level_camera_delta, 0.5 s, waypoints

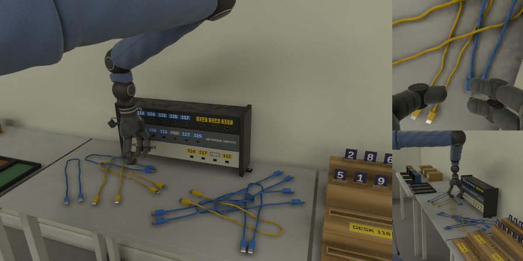R -231 554 1051, 8 100 0, 29 -2 96, 28, tips 0 -26 159, 15 24 160, -15 24 160. Base. Camera 624, -1 39 92, 100 4 0

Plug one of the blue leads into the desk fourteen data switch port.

R500522517501500500499t500500500i500500500m500500500 B500500500
